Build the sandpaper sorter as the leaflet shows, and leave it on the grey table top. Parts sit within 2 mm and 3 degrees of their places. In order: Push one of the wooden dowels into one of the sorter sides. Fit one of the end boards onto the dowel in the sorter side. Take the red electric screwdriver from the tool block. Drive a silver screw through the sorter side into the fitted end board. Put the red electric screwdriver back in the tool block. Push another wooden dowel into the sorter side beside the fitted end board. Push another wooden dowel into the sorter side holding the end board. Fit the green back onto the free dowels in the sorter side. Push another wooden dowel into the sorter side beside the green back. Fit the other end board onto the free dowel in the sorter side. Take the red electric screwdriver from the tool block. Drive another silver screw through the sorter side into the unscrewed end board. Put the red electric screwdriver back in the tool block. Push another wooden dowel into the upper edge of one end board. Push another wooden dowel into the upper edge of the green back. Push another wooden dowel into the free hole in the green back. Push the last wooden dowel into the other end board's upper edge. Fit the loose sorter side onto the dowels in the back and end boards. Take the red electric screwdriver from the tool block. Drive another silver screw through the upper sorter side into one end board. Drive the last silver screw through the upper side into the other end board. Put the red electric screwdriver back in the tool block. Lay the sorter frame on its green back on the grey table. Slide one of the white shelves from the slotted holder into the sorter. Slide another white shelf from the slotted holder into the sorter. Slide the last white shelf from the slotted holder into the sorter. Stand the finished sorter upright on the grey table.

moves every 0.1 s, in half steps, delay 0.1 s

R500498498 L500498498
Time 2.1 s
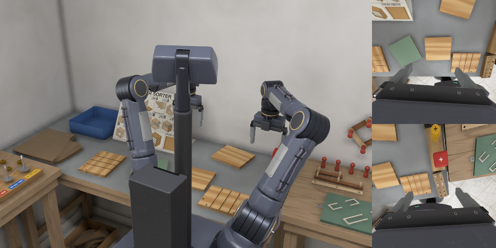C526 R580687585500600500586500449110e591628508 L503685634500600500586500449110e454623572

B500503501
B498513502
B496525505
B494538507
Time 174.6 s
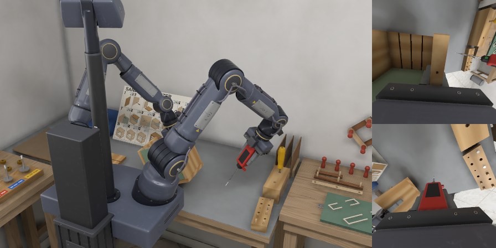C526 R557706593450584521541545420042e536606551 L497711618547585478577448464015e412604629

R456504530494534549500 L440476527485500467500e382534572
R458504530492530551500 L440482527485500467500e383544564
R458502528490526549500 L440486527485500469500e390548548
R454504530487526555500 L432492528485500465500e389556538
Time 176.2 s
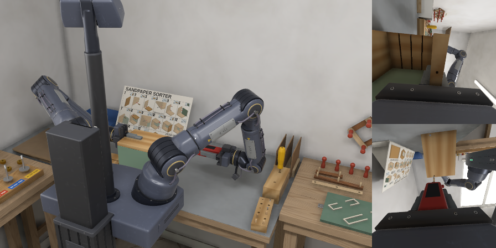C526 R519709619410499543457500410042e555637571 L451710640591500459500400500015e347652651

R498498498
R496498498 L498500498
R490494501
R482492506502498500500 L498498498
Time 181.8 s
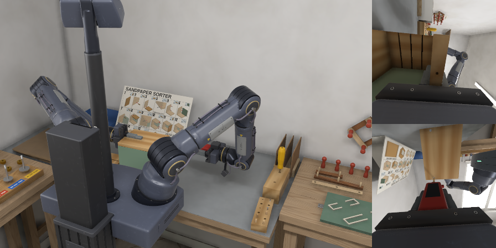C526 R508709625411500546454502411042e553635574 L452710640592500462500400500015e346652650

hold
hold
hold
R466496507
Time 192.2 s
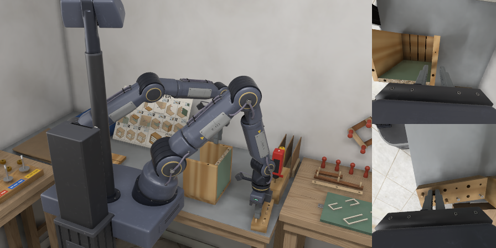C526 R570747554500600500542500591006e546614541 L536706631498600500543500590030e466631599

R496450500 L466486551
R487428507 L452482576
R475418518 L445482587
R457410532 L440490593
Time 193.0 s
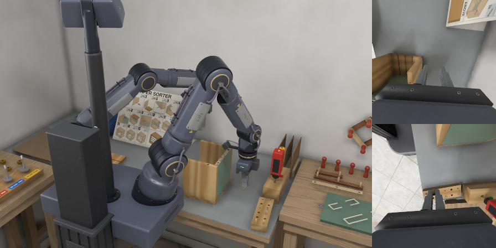C526 R554715567500600500543500590006e518595532 L518706661499600500543501590030e458627615

R419428559 L494504504
R415434561
R413440564
R411452566
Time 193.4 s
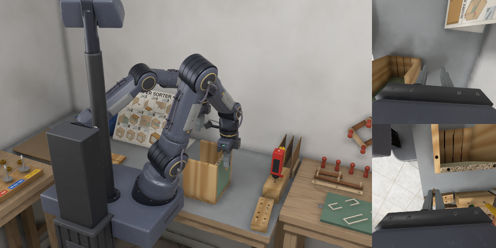C526 R534699581501600500543500590006e508593525 L517706662498600500543500590030e458627615

R417470559
R445502539
R475528516
R492524505
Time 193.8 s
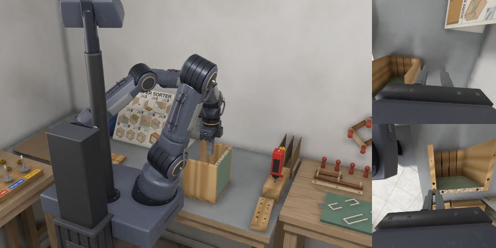C526 R524699588500600500543500590006e511593527 L517706662498600500543500590030e458627615

R496508500
hold
hold
R494510501
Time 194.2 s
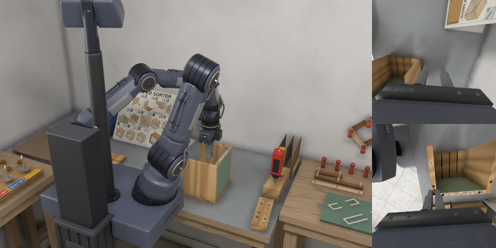C526 R524701588500600500543500590006e512593528 L517706662498600500543500590030e458627615

R490522501
R492526501
R496520500
R498512498
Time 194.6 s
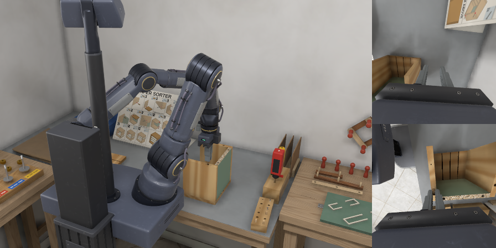C526 R523706589500600500543500590006e514594532 L517706662498600500543500590030e458627615

hold
hold
R498512498
R498520498
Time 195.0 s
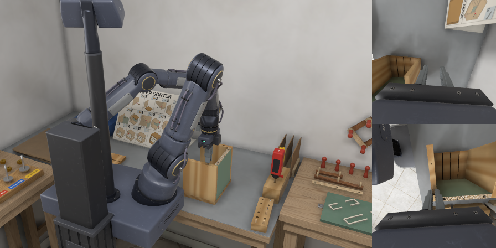C526 R523706589500600500543500590006e515594532 L517706662498600500543500590030e458627615

R498516498
hold
R498506498
R498500498500500500512
hold
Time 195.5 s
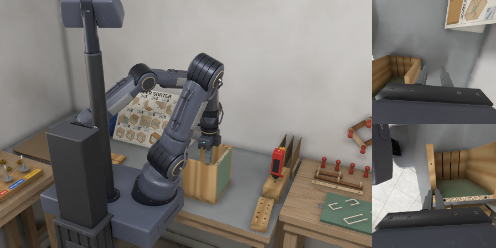C526 R523707588500600500543500590006e515594532 L517706662498600500543500590030e458627615

hold
hold
hold
hold
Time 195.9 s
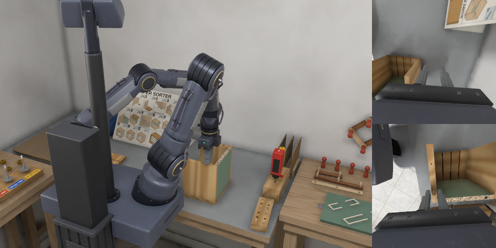C526 R523707588500600500543500590018e515594533 L517706662498600500543500590030e458627615

R498494500
R498482500
R498470504
R501476512
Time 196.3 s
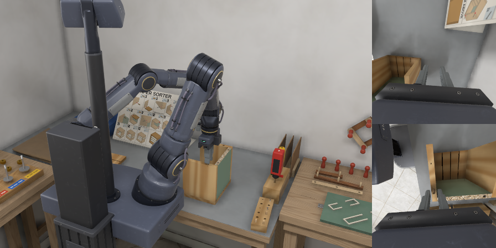C526 R524703589500600500543500590018e514594531 L517706662498600500543500590030e458627615

R506494520
R503516514
R500528504
R498534498
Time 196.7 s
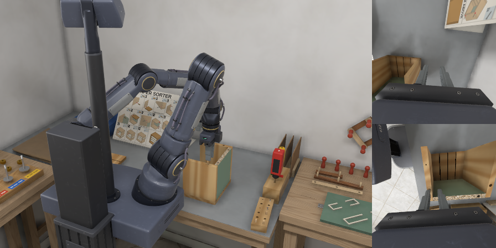C526 R525705592500600500543500590018e516594534 L517706662499600500543500590030e458627615

R498544498
R498538498
hold
hold
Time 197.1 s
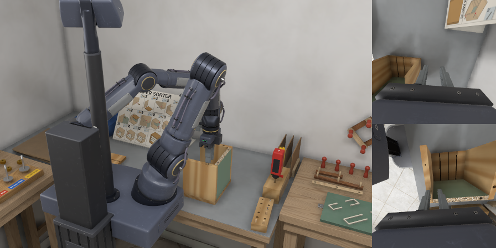C526 R525707592500600499543501590018e518595536 L517706662499600500543500590030e458627615

R498506498
R499484494
R516462479
R534454457
R557486435
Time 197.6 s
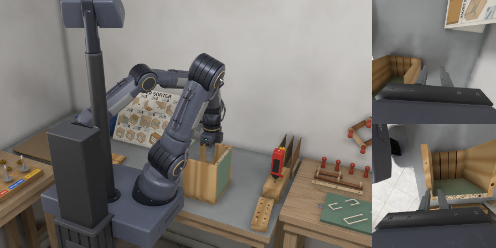C526 R528702589500600500543500590018e512593528 L517706662498600500543501590030e458627615

R572526422
R577550417
R573558419
R572564422
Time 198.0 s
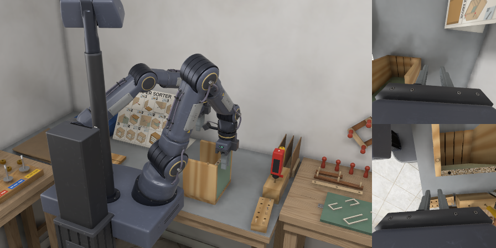C526 R543708573499600500543500590018e513594529 L517706662498600500543500590030e458627615

R572568422
R568572424
R566576428
R559578437
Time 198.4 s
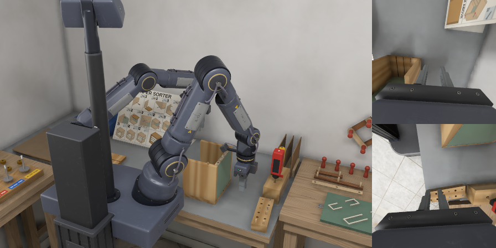C526 R558724556499600500543500590018e526599535 L517706662498600500543500590030e458627615

R548580446
R527568468
R509550487
R500528498
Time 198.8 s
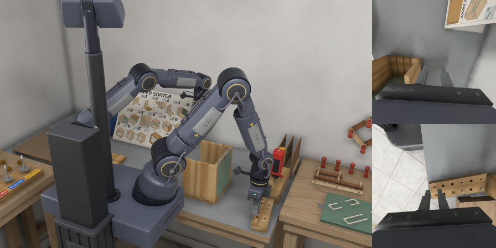C526 R568739547499600500543500590018e540609537 L517706662498600500543500590030e458627615

hold
hold
hold
R498508500
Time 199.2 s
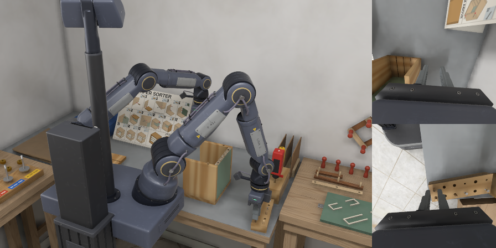C526 R568742547500600500543500590018e541610537 L517706662498600500543500590030e458627615

R498520500
R498524500
R498522498500500498482
R498512498
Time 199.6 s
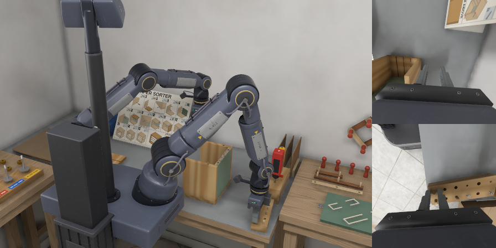C526 R568747547500600500543500590018e545613538 L517706662498600500543500590030e458627615

hold
hold
hold
R498498500
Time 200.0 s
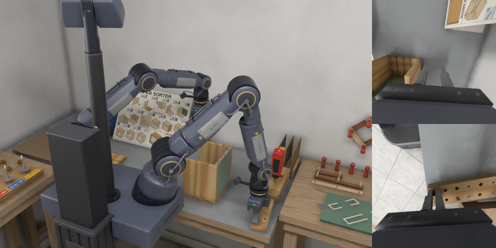C526 R568747547500600500543500590006e545614539 L517706662498600500543500590030e458627615

R498494500
R498474500
R496452502
R487436513
R474426528
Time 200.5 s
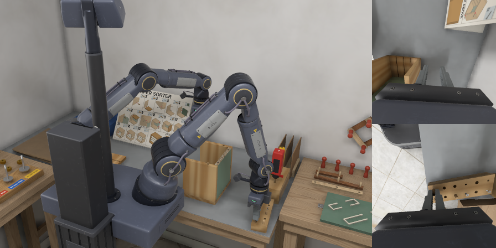C526 R567740547501600500543500590006e538607537 L517706662498600500543500590030e458627615

R460418548
R449414563
R446418569
R444422571
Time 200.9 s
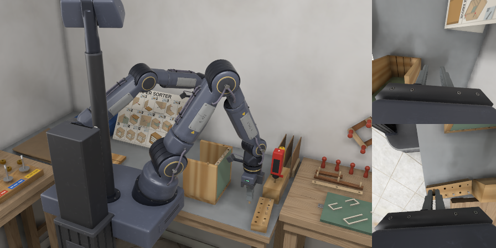C526 R559723559501600500543500590006e522597534 L517706662498600500543500590030e458627615

R442424573
R440424575500500502500
R438426578
R437430580
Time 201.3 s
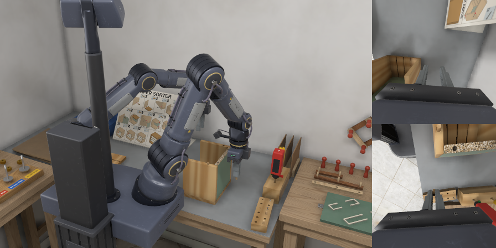C526 R545705577501600500543500590006e512593528 L517706662498600500543500590030e458627615

R438446578
R444462571
R464496545
R482524520
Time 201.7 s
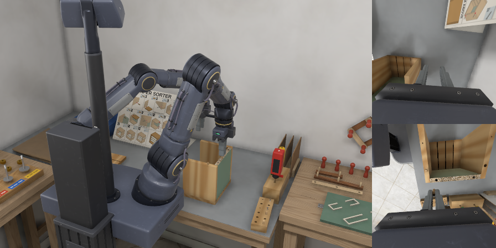C526 R535696590501600500543500590006e513594530 L517706662498600500543500590030e458627615

R492524505
hold
hold
hold
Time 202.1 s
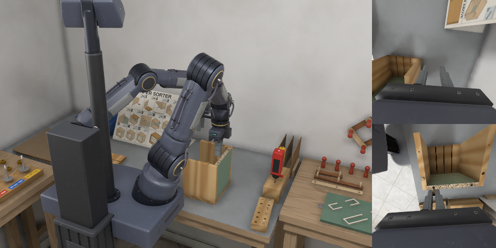C526 R534700592500600500543500590006e515594532 L517706662498600500543500590030e458627615

R498510498
R496522496
R496526496
R498522498
